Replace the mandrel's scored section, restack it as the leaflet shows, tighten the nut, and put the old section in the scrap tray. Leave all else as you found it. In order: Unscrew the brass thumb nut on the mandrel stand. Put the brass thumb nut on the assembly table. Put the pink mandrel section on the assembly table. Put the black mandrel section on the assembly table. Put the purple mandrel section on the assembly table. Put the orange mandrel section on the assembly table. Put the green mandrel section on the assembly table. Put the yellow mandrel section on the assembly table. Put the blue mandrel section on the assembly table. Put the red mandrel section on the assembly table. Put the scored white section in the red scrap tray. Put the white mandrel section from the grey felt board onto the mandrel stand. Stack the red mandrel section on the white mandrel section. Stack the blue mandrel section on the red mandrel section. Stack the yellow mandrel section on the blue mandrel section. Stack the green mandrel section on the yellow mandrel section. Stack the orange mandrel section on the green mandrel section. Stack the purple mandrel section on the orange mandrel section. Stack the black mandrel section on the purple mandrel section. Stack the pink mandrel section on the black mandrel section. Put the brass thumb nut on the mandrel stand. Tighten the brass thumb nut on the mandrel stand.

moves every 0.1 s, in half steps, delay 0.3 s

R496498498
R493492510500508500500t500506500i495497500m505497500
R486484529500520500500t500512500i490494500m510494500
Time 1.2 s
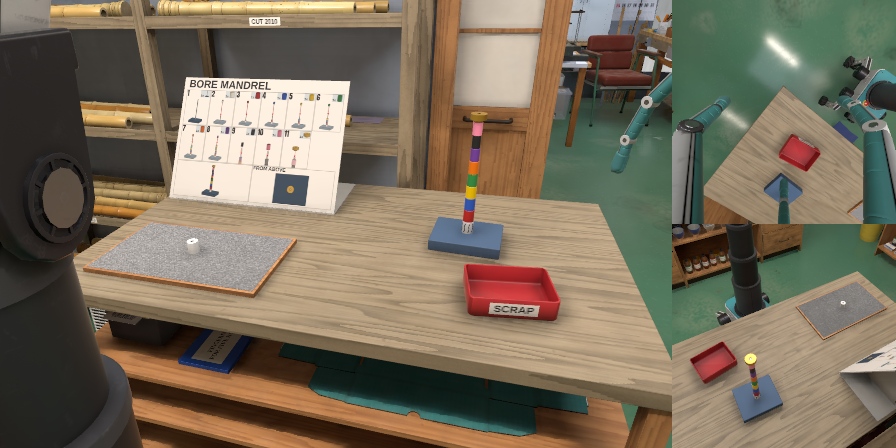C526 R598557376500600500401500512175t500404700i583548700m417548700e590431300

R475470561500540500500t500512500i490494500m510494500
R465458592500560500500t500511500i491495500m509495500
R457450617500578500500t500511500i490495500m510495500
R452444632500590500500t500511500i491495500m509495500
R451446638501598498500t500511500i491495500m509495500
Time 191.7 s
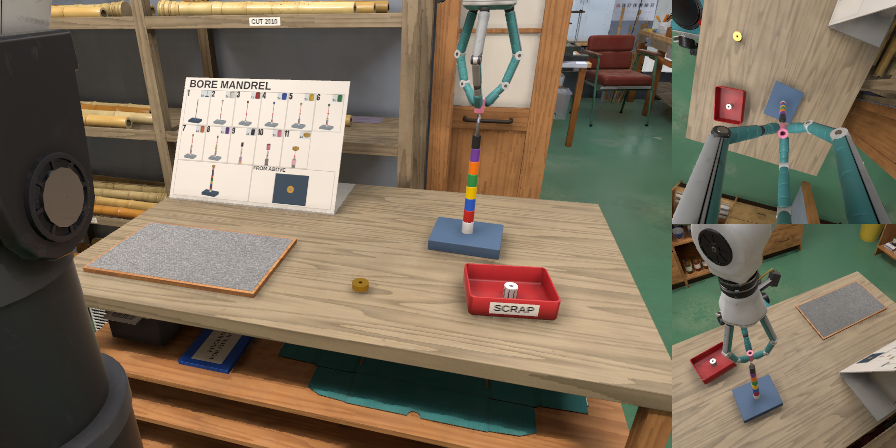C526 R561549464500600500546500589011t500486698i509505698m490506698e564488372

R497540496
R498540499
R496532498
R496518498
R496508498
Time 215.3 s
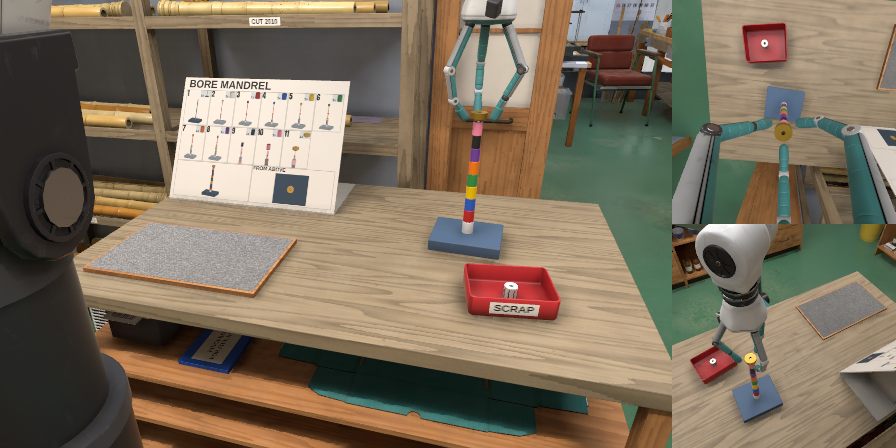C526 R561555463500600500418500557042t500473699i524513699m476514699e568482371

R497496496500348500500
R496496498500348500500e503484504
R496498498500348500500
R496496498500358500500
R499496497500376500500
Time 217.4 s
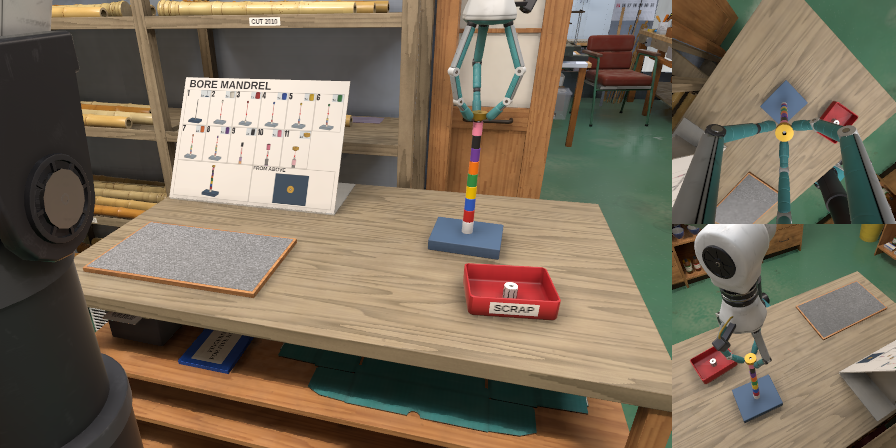C526 R561554463500600500491500400025t500480698i517509698m484509698e570477371

R497498496500594500500t500524490i467481485m532482485e497502501
R497496496500620500500m530483486
R497496496500636500500
R497496496500644500500i468482485
R497496496500644500500
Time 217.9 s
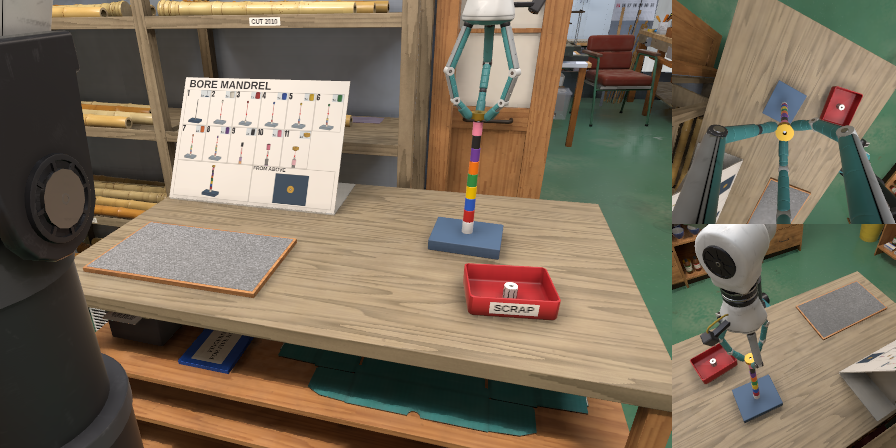C526 R561554463500600500456500410022t500483698i517509698m485507698e570477371

R495496496501646498500
R495496496501646498500e495512502
R495496496501646498500
R495496497500644500500m530486486
R495496497500644500500
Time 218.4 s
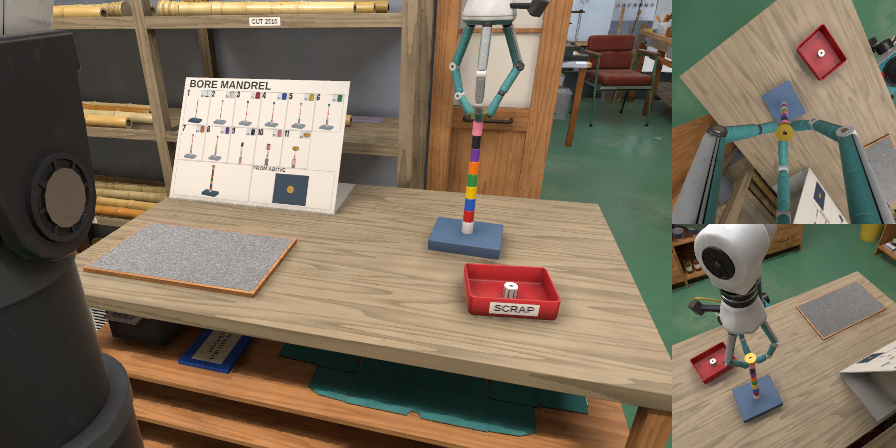C526 R561555463500600500400500491022t500483698i516509698m485507698e569480371

R495496497500646500500
R495496497500646500500e492512503
R495496497500646500500t500522492i469481485m531486486
R494496499503644499500
R494496499501644498500
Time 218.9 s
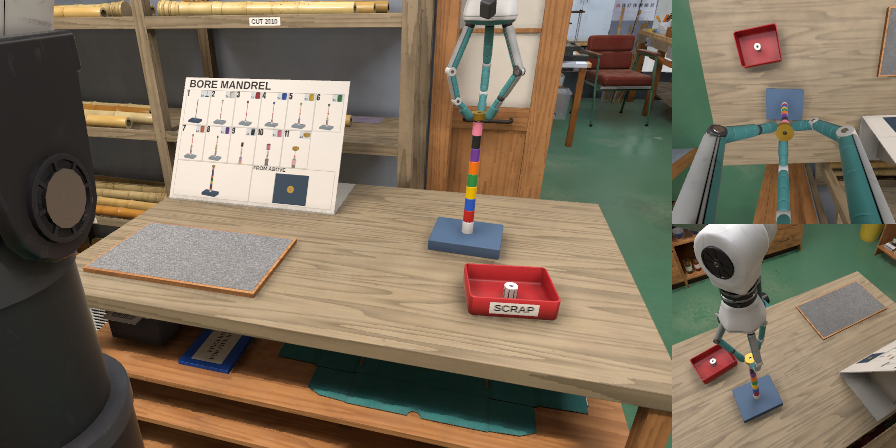C526 R562555463500600500442500581022t500483698i516509698m485507698e568483371

R494496499501644498500
R493496501500646500500
R493496501502646501500
R495496502502646501500e488518503
R495496502503646499500
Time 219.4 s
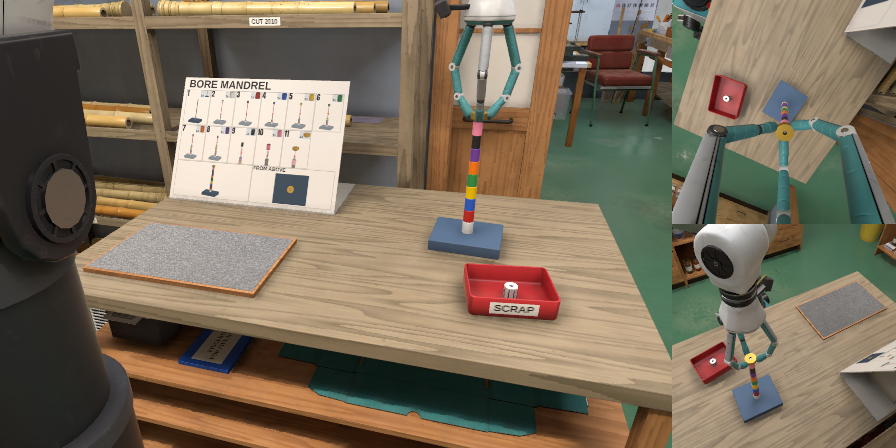C526 R561555463500600500540500591022t500483698i517509698m486508698e566486371

R495496502501646498500
R496496500501646498500
R497496501500644500500e483520507
R497496501502642501500
R497496501500626500500t500521493i468480485
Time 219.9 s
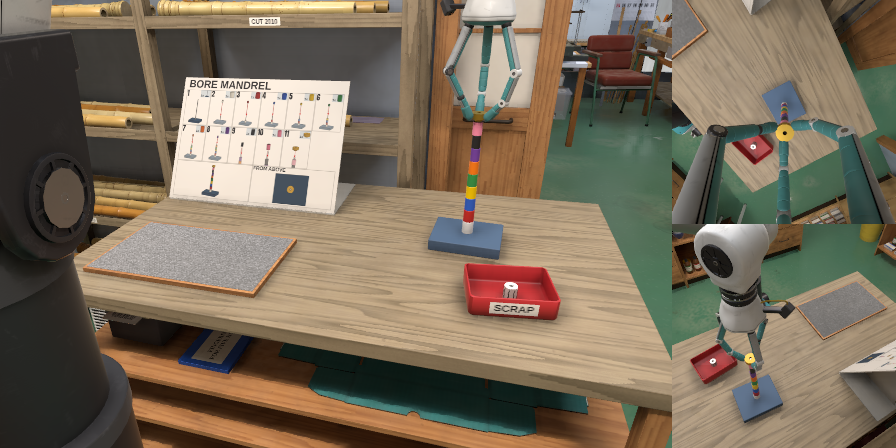C526 R561555463500600500599500511022t500483698i517509698m486508698e564491371

R497496501501604498500
R498496499501568498500
hold
hold
hold
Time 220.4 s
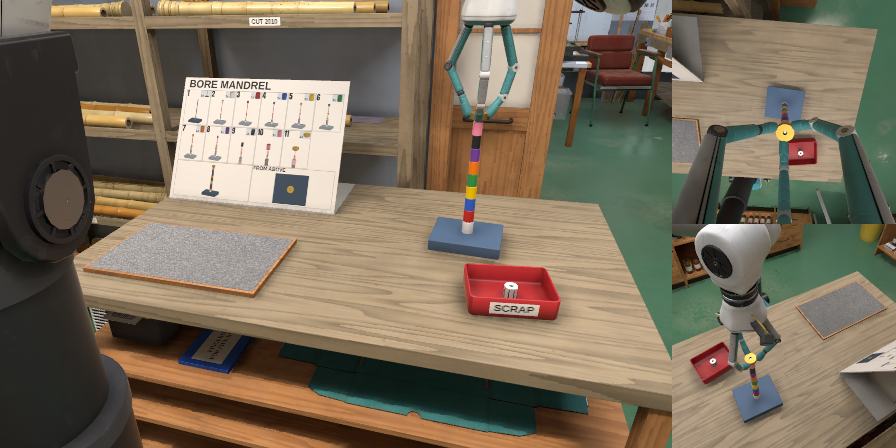C526 R561555463500600500570500429022t500483698i517509698m486508698e560496372

hold
R498496499500496500500t500516494i475485489m523489490
R498496499500490500500t500505498i491495497m508496497
R498496499500488500500t500499500i501500500m499500500
R498496499500480500500t500499500i501500500m499501500
R498498499500444500500t500499500i502500500
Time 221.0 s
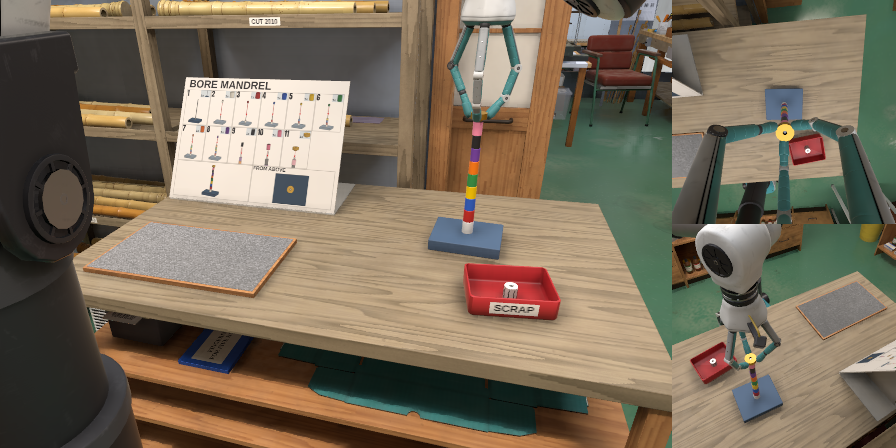C526 R561555463500600500563500422022t500483698i517509698m486508698e560497372

R498498499500402500500t500498500i502500500m499501500e516476499
R499496497500368500500t500494500i505502500m495504500
R499496497500354500500t500494501i504503500m494506500
R497496496499348502500t500495501
R497498496500348500500m498502501
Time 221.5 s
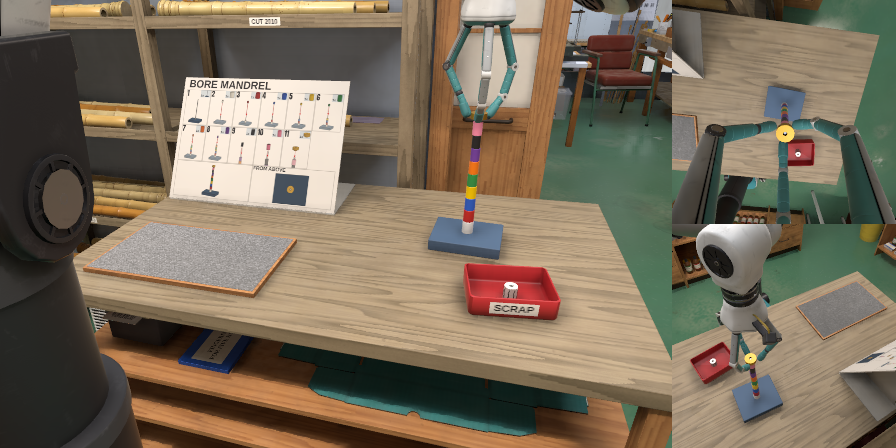C526 R561555463500600500577500436028t500481698i519510699m482509699e560495372

R497498496500348500500t500498501i501501501m500500501e515472501
R496496498500348500500
R499496497499348502500
R496496498499348502500
R497498496500348500500
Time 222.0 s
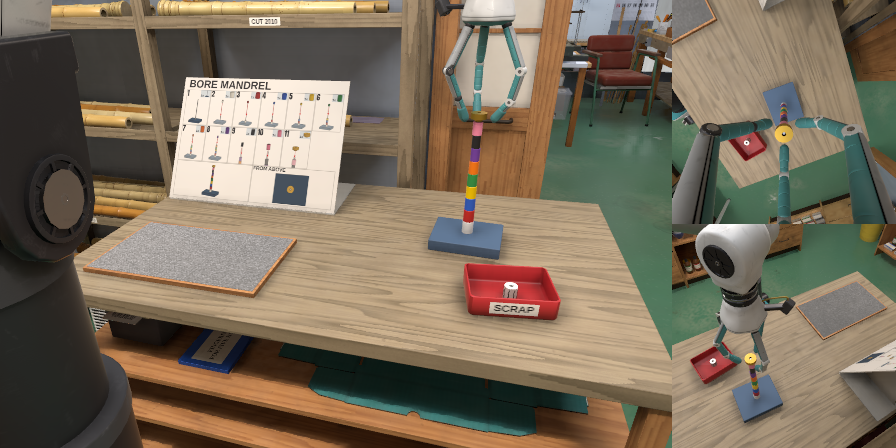C526 R561555463501600500589499545042t500473699i524513699m476514699e564490371

R496496498500348500500
R497496496500346500500e508478502
R498496499500346500500
R497498496500348500500
R496496498500348500500
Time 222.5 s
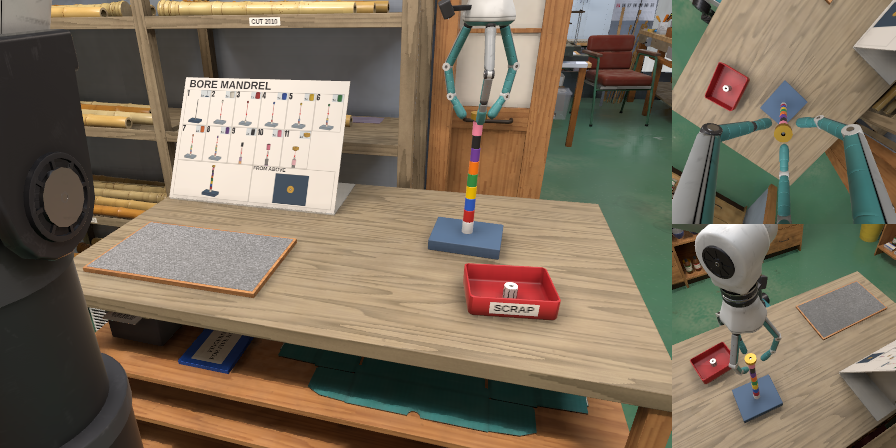C526 R561555463500600500502500600043t500472700i524514700m476514700e567485371

R497496496500348500500
R496496498500348500500e505482504
R498496499500348500500
R497498496500348500500
R499496497500348500500
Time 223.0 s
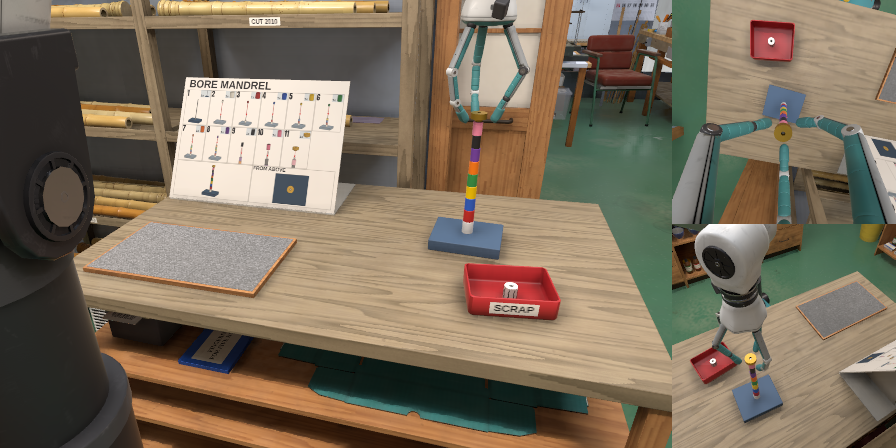C526 R561555463500600500412500547043t500472700i524514700m476514700e568482371

R497496496500348500500
R496496498500348500500e502484501
R496498498500350500500
R498496499501366498500
R497498496500390500500
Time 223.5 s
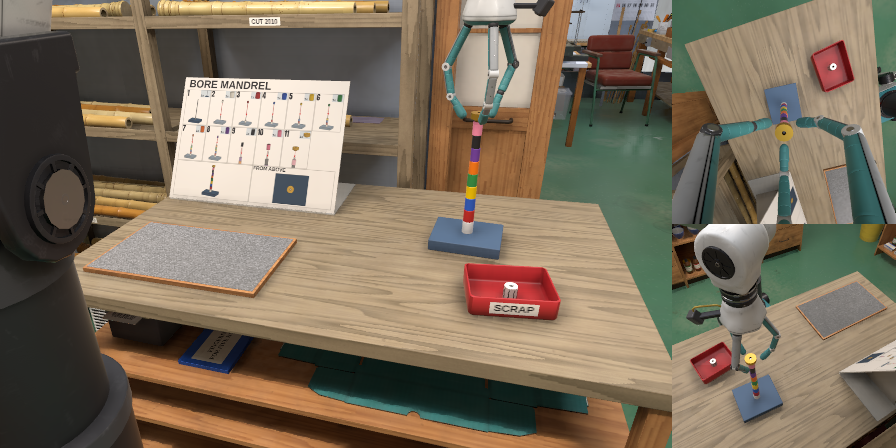C526 R561555463500600500417500444043t500472700i524514700m476514700e569479371

R497496496500430500500
R496496498500464500500
hold
hold
hold
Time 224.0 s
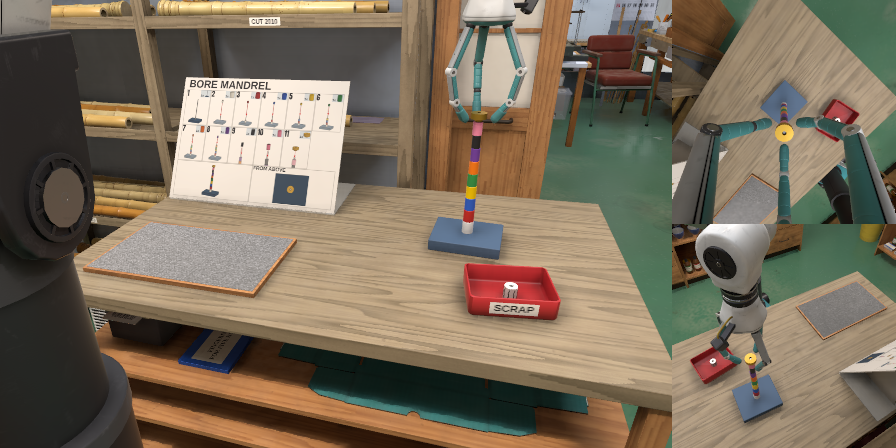C526 R561555463500600500491500400043t500472700i524514700m476514700e570476371

R497496496500506500500t500503500i497498500m502498500
R497496496500510500500t500509500i492496500m507495500
R497496496500510500500t500503499i496498499m504498499
R496498498500508500500t500512496i485491495m515492495
R498498499500506500500t500504500i496498500m503498500
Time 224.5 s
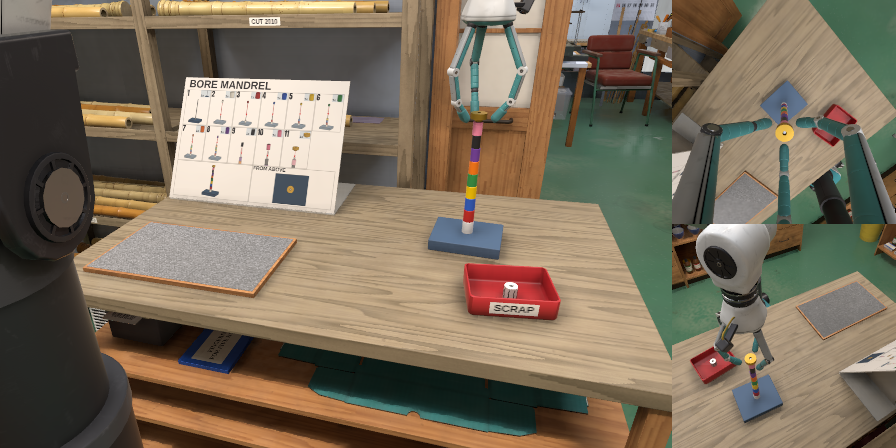C526 R561555463500600500496500400041t500473700i524513700m477514700e570476371

R496498498502510501500t500498501i499500500m499500501
R497496496500532500500t500508498i486492495m512493496
R497498496500560500500t500519493i473484488m526485489
R496498498500594500500t500517494i476487490m522487491e496504503
R496498498501620498500t500515495i477489491m520488492
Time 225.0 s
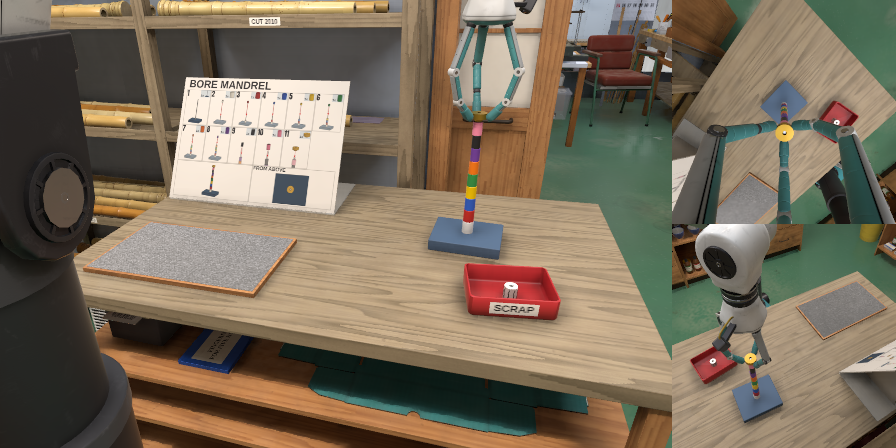C526 R561554463500600500490500401027t500480699i517510700m483510699e570476371

R497496496501636498500t500515495i476488491
R497496496501644498500t500516495i475488490m521488491
R497496496500646500500m522489491
R496496498500646500500t500518494i475486489m524488490
R496498498500646500500t500520493i471484487m528487488e492512503
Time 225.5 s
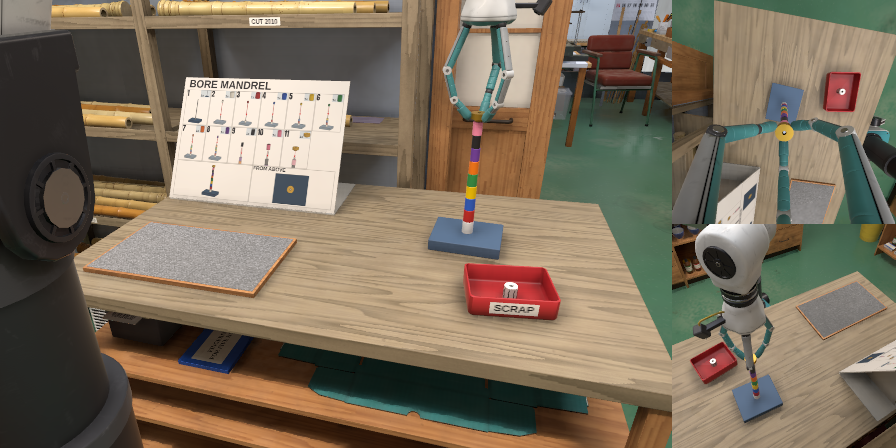C526 R561555463500600500440500420023t500482698i516509699m485508698e570478371

R496496498500646500500t500523491i468482485m531485486
R497496496500646500500
R495496496500644500500
R495496497501644498500
R495496497501646498500e492514503
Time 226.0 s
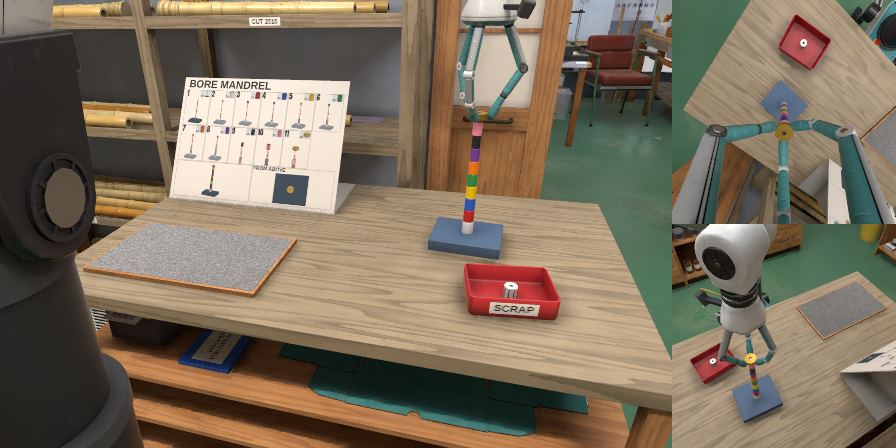C526 R561555463500600500402500522023t500482698i516509698m485507698e568481371

R495496497501646498500
R495496497500646500500
R494496499500646500500t500522492i468481485m532486486
R494496499500646500500e489514504
R494496499500646500500
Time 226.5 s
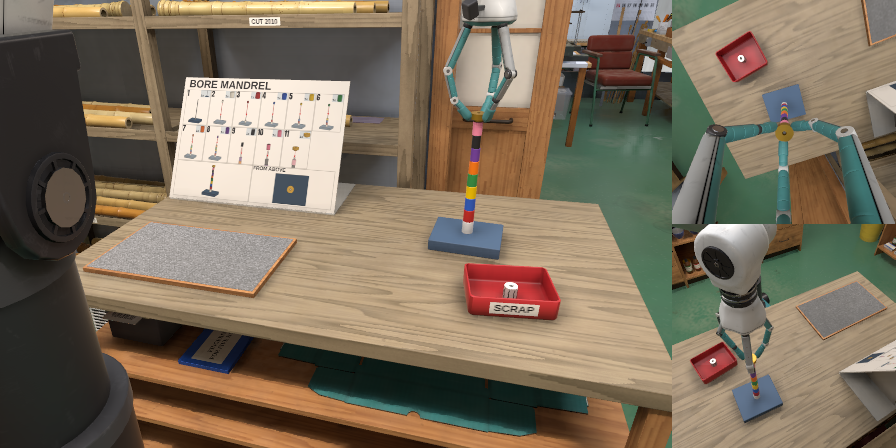C526 R561555463500600500470500595022t500482697i516509698m485507698e567484371

R496496500501644498500
R496496500501644498500
R496498500501646498500
R496496500502646501500
R496496500502646501500e485520504
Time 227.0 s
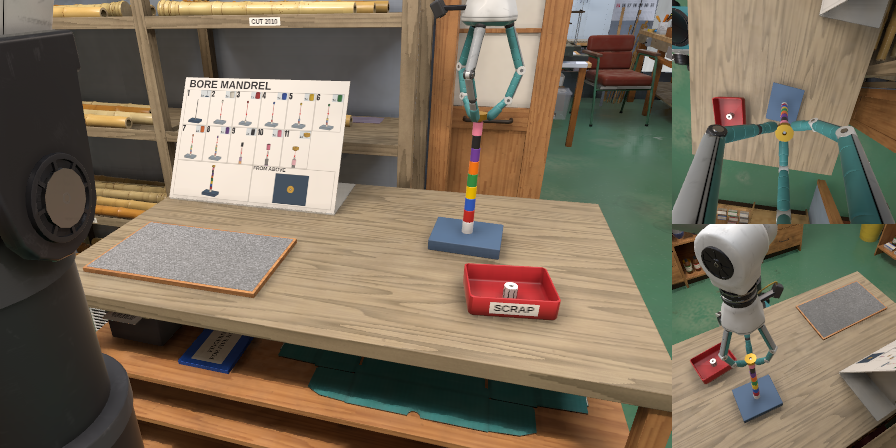C526 R561555463500600500559500581022t500482697i516509698m485508698e566487371

R497496501502646501500
R497498501501642498500
R497496501501628498500
R498496499500604500500t500521492i468481484m532486485
R498496499500568500500e492508503
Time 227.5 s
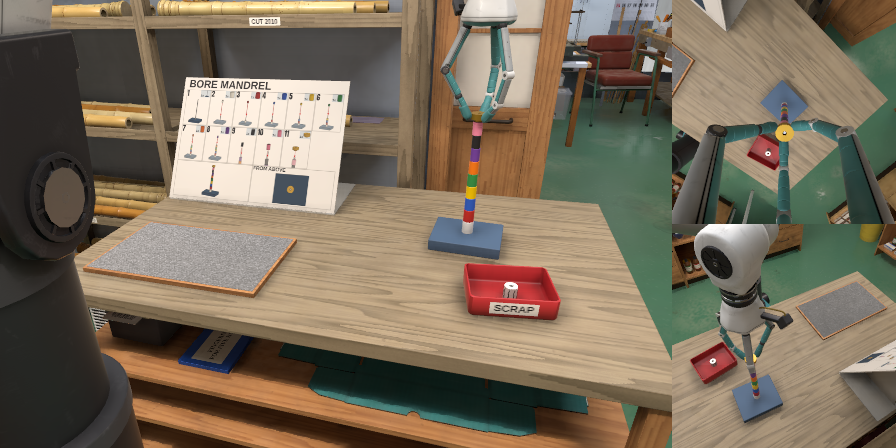C526 R561555463500600500598500480022t500483697i516509698m485508698e563492371

hold
R498496499
hold
hold
R498496499500496500500t500515495i475486489m524489490
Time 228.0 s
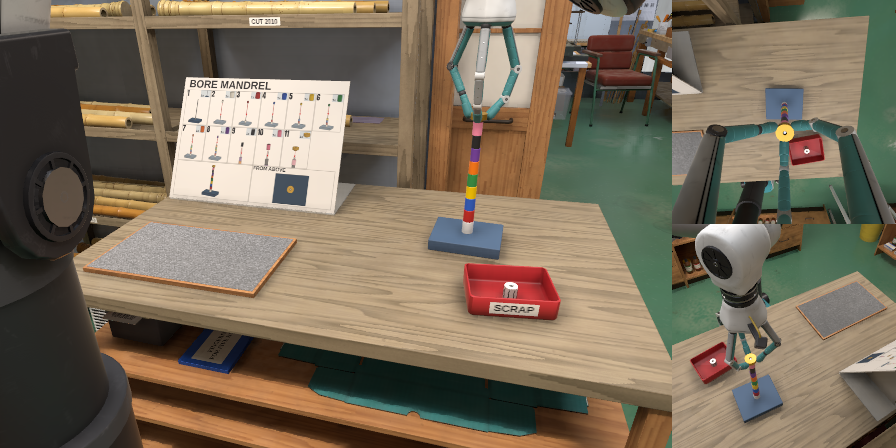C526 R561555463500600500564500423022t500483697i516509698m486509698e560496372

R498496499500492500500t500505498i491495497m509496497
R498496499500488500500t500499500i501500500m499500500
R498496499502482501500t500499500i501500500m499501500
R499498497502444501500t500498500i502500500m499501500
R497498496500402500500t500498500i502500500
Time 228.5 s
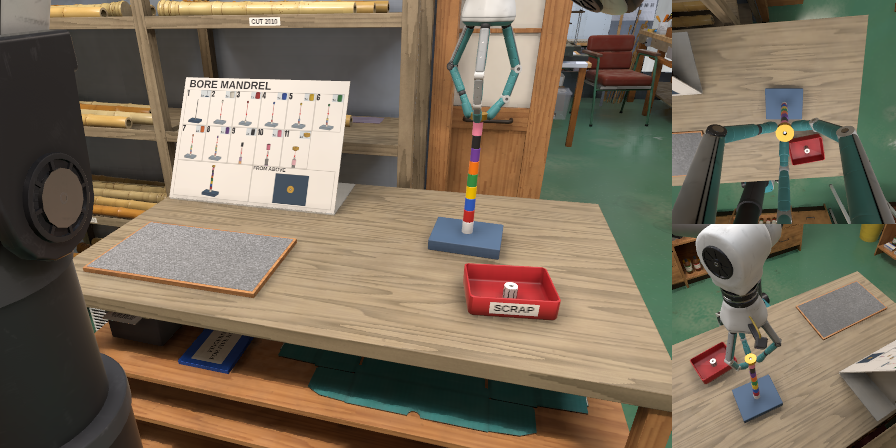C526 R561555463500600499565499424024t500482697i517510699m485509698e560496372

R497498496500366500500t500495500i505502500m496504500
R496496498500352500500t500495501i505503500m494505500e519470498
R496496498500348500500t500495502
R499496497500348500500m497501501
R497498496500348500500t500498501i501501501
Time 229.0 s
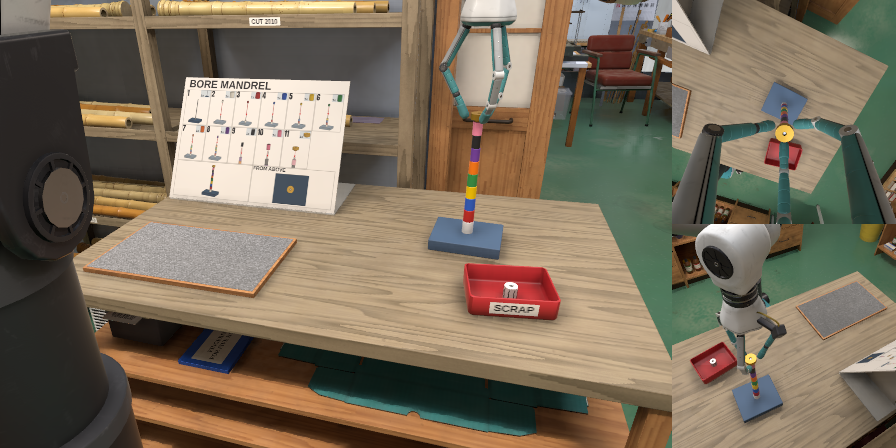C526 R561555463500600500596500470035t500477698i521512699m480512699e561494371

R499498497500348500500
R497498496500348500500e513474502
R499496497500348500500
R496494498499348502500
R496496498499348502500
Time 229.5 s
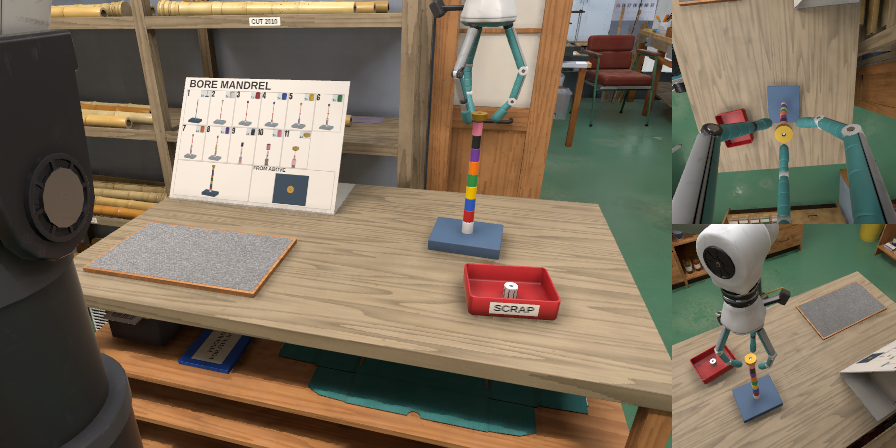C526 R561555463501600500570499571043t500473700i525514700m475514700e565489371

R496496498500348500500
R497498496500348500500
R497496496500348500500e507480503
R497496496500348500500
R496496498500348500500
